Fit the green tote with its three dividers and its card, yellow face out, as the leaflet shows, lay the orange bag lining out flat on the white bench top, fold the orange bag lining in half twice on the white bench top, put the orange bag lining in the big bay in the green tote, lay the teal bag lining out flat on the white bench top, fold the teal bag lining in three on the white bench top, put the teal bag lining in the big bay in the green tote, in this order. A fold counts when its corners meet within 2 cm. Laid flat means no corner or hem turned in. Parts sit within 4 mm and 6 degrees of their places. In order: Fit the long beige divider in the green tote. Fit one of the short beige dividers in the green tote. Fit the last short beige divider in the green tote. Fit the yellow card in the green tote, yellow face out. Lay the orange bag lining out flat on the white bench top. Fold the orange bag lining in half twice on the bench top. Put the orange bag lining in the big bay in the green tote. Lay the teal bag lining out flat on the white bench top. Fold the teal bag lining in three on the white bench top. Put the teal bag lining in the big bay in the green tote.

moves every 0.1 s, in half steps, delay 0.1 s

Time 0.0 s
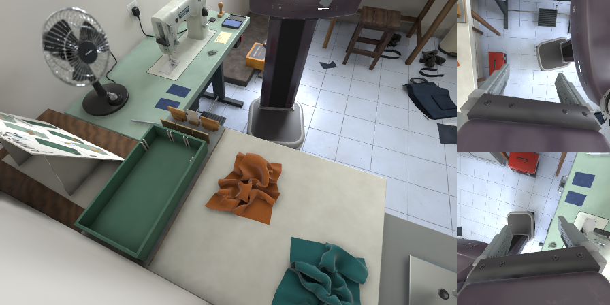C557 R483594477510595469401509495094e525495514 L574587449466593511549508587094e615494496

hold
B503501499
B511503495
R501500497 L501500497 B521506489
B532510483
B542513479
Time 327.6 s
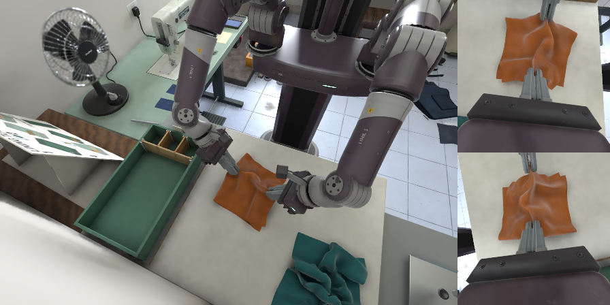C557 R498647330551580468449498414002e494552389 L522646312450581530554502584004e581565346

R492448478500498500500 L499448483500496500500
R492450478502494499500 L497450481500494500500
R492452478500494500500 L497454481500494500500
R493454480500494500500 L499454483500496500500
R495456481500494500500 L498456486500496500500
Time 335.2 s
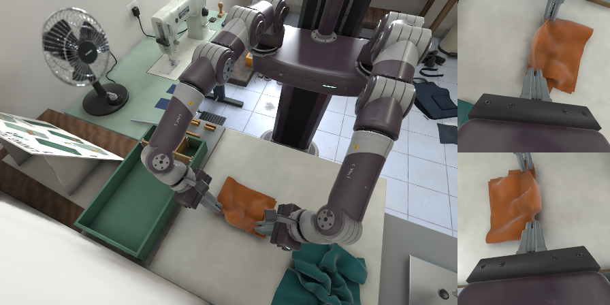C557 R485657305555580474459499409002e487588375 L514656291444581518532501595004e578587338

R499506498501504502500 L500506494500496500500
R495510494501508502516 L499510490500492500515
R494508490498510501500 L497508487497488500500
R493502488498512501524 L496502485497486500528
R494500484500516500500 L493498482500484500500
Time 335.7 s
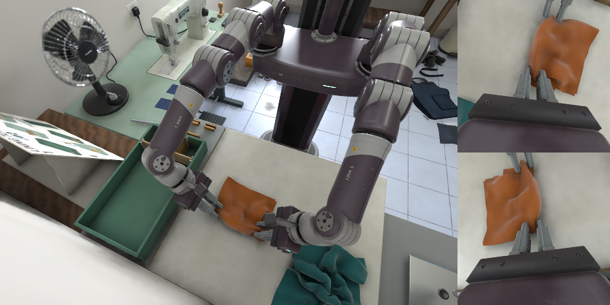C557 R483659303553580472454499411031e487590375 L513658289443581515527502596031e578589338

R492498478500520500500 L492496478500480500500
R490492472498522501500 L491494474498478501500
R488484473498522501500 L490484472498478501500
R494466484500518500500 L494468484500484500500
R503452497500512500493 L500454497498492501500
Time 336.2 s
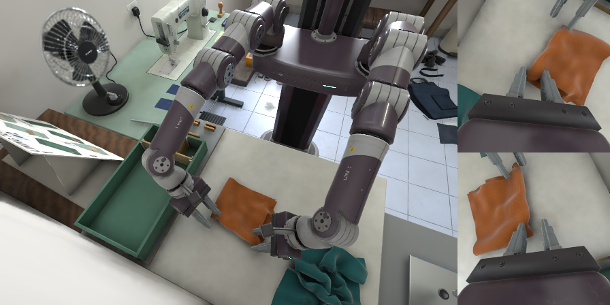C557 R480658296547580463439499421032e488590374 L510657282441581505509501600032e577589337

R523454518496514498500 L513456515500500506500
R539466537495518497492 L526468531502506509500
R555476553496520495500 L533480540502512512500
R562482558495522494492 L537488544503514513500
R564488561495522494500 L539492546504514515500
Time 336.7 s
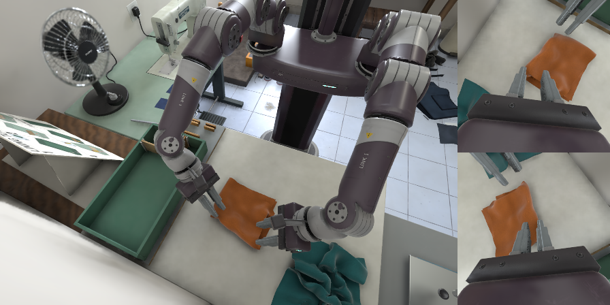C557 R489649303543577453427498432008e494563382 L515648287436576507513501599032e582576340

R563488562495522494492 L540492547504514515500
R563488562495522494500 L540492547504514515500
R559490558495522494500 L537494544504512515500
R539494537498514494500 L523496530
L507498512503504503500
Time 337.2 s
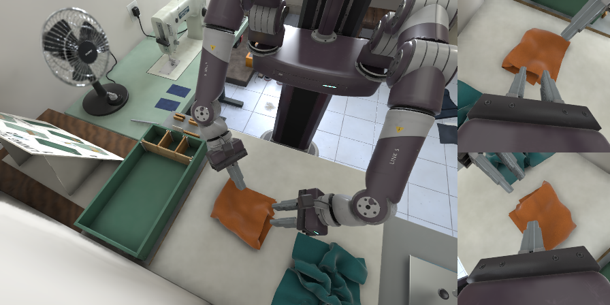C557 R505646319535572440414499449000e503550392 L525647298428567516523501597032e589570342

L500500503
hold
R501496502
L503496503
L503496503
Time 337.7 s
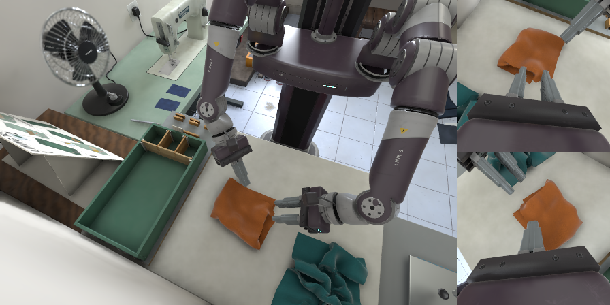C557 R505646319535572441414500449000e503550392 L525647299428567518524500597032e589570342

hold
L501498502
hold
hold
R514510501498496501500 L497508500500506500489
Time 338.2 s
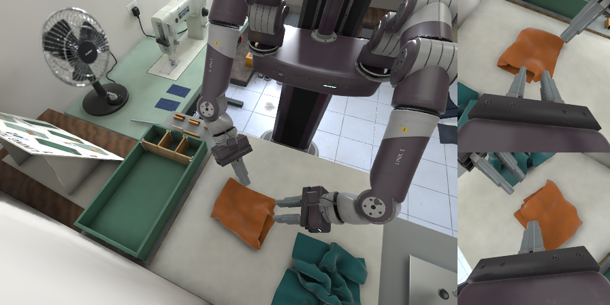C557 R505646319536572441414500449000e503550392 L525647299428567518524500597032e589570342

R527520498498492501500 L493518495497514500478
R533526496498492501500 L491524492497516500500
R533526496500492500500 L492524491498516501490
R530526498500492500500 L493522495500516500500
R524526498498492501500 L495524497498514501500
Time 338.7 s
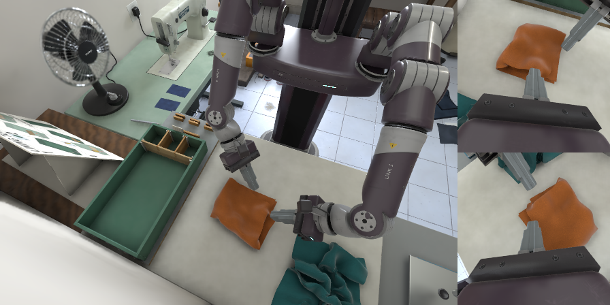C557 R513653317539572443418499443000e506555388 L523653297431567527537501593000e587581337

R516530500 L494528500
R507530502 L497532503
R503524503 L497524503
R501518502 L500518503500500500500
R500514503 L500512503
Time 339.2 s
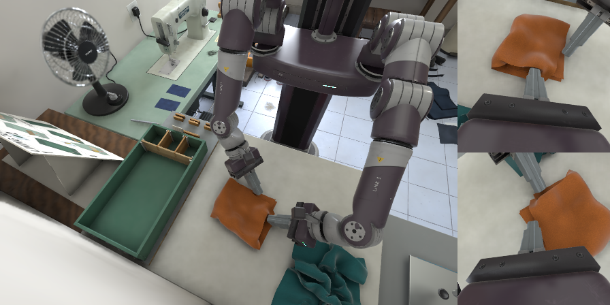C557 R515660317540572443419499441000e506561386 L522660297432567529541501591000e586589336

R500512503 L500510503
Re494506490 L500506503
R501502502
L500506503
hold
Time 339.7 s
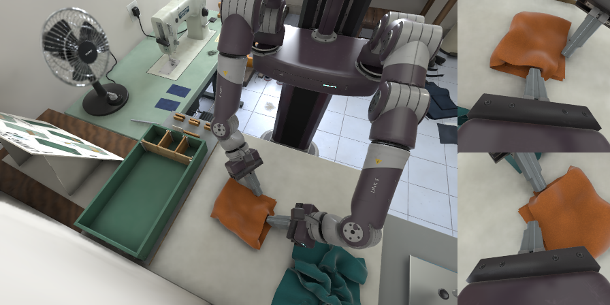C557 R515662317540572443419498441000e505562385 L522661297431567529541502591000e586590336

L501506504
L505506512
L507506520
L509506526
R501504502 L512506529
L512506529
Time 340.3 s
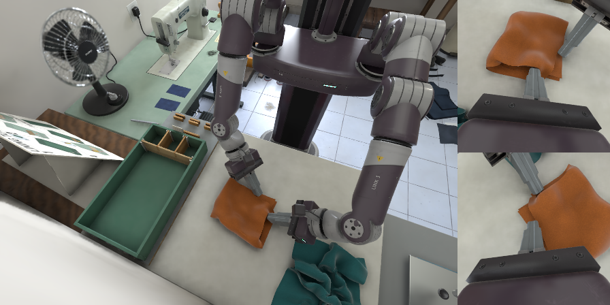C557 R515662317540572443419498441000e505562385 L523661300431567528540502592000e586586338

L512506527
hold
L503506510
hold
hold
L506506513
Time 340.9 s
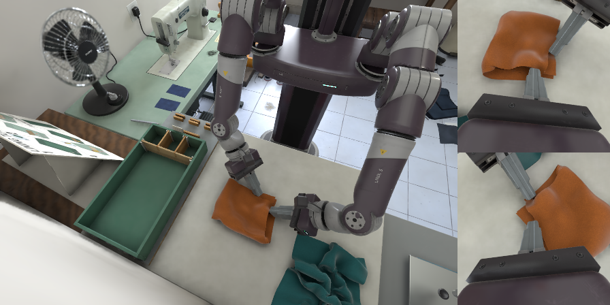C557 R515662317540572443419498441000e505562385 L525661303431567529540502592000e587583339

L508504522
L509504526
L509504526
L511504525
L509504524
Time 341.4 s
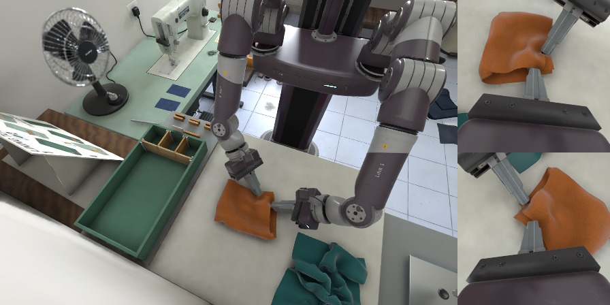C557 R515662317540572443419498441000e505562385 L527661308431567528540502592000e588579341

L506504516
L503504510
hold
hold
R497482503
R495460504
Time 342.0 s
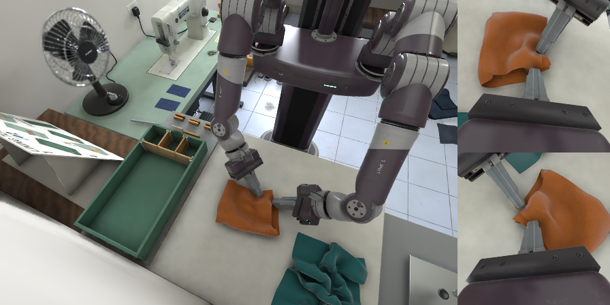C557 R515661317540572443419498441000e505561385 L527661310431567529540502592000e588578341

R496450495500496500500
R500456487501490502500
R505470469503478503500
R510482455504468502500
R510490447505464503500
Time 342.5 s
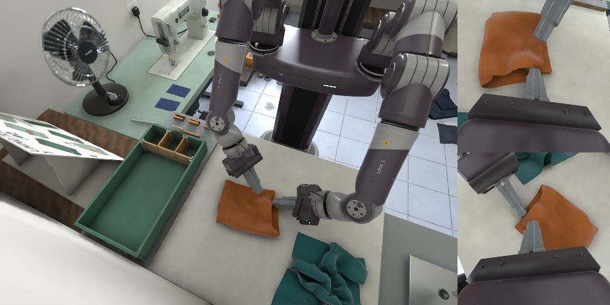C557 R515652313545573449426498432000e505557383 L527661310431567529540502592000e588578342

R510490447504464505500
R512490446504464505500
R510490450503466503500
R504496471503480503500
hold
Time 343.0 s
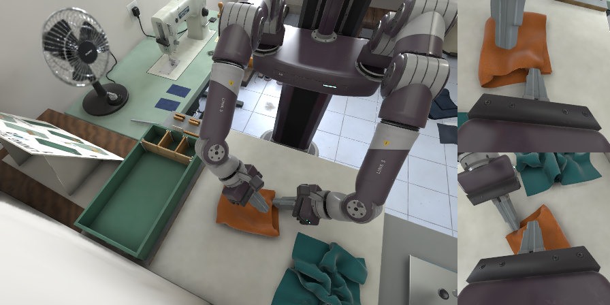C557 R517650299556577469451500413000e504570373 L527661310431567529540502592000e588577342

hold
R501496502
R504500502
R515516503497500500500
R527534501
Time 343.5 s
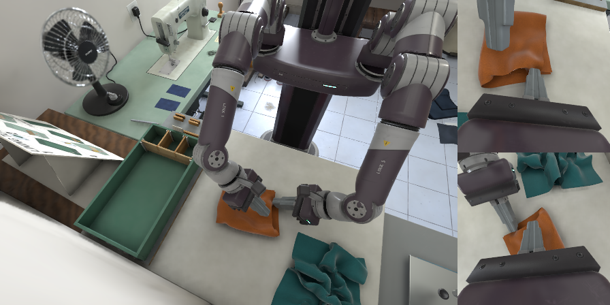C557 R518650298556577469452500413000e505570373 L527661310431567529540502592000e588578342

R524536498497500500500
R515530493
R504524489
R497520484
R493516482
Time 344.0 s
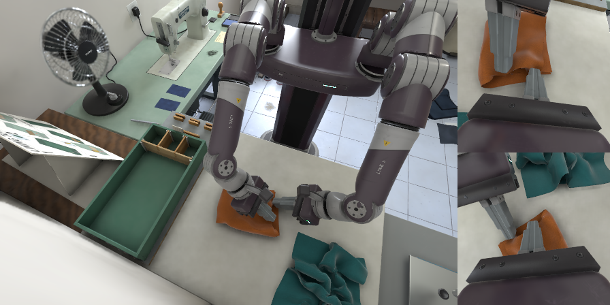C557 R522658296556576468452499412000e506578370 L527661310431567529540502592000e588578342

R493510482
R491506484
R490502482
R490500479
R492502481
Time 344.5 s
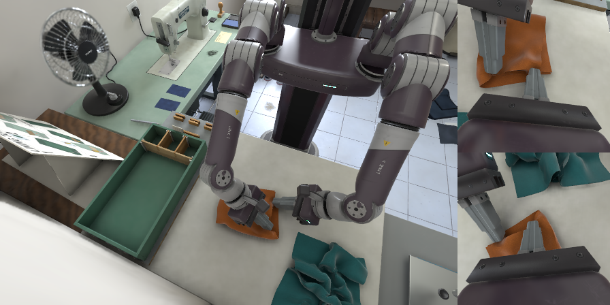C557 R519661291556576468452499412000e505586368 L527661310431567529540502592000e588577342

hold
R499500498
R500498500
hold
hold
R501500502 L504496502
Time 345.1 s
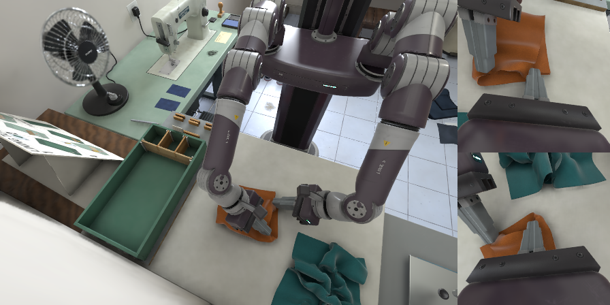C557 R518661289556576468452499412000e505589368 L527661310431567529540502592000e588578342

L510486499
R501500502 L518478493
L522476486
L526480484
R500502503 L526482484
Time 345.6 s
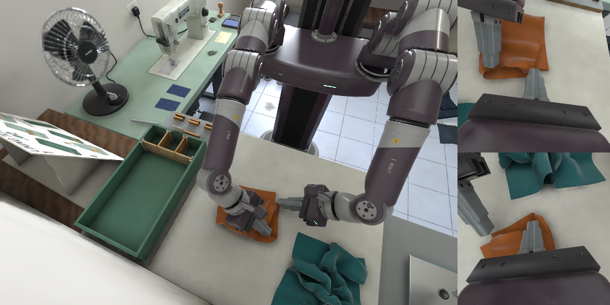C557 R518661289556576468452499412000e505589368 L532657307432567529540502592000e591575341

L517488489
L506494498
hold
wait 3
L498500501
hold
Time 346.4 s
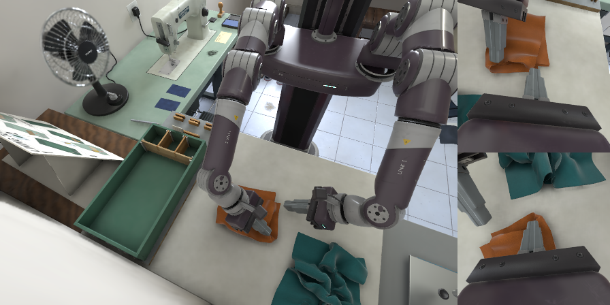C557 R518661289556576468452499412000e505589368 L534655305432567529540501592000e592574340

L498500501
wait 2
L483500504
L467504507
L460506508
L464506507
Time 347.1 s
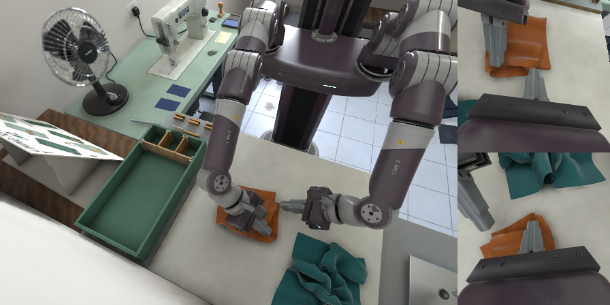C557 R518661289556576468452498412000e505589368 L529656306432567529540501591000e589576341

L477512507
L490518503
L497518503
L500516503
L504508507
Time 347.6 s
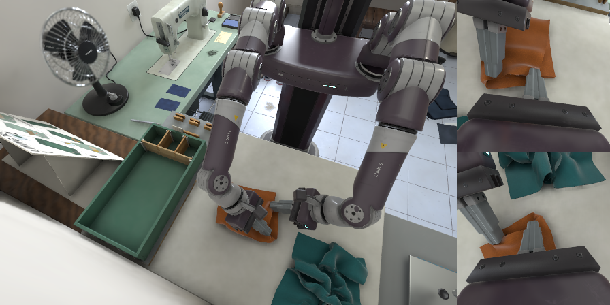C557 R518661289556576468452499412000e505589368 L525660307432567529540501591000e587580340

L509504516
L510506521
L510506521
L507504515
hold
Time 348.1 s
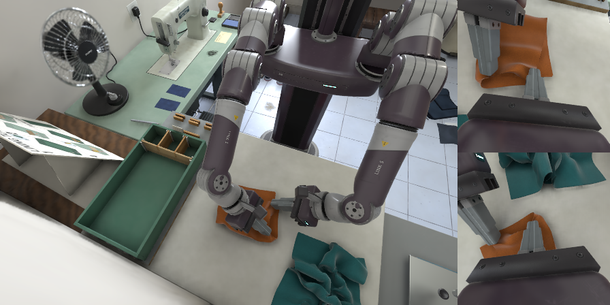C557 R518661289556576468452499412000e505589368 L526660309431567528540503592000e588577342

hold
hold
R498476507
R493454514500502500500
R487448532499516498500
R484462558499532496500
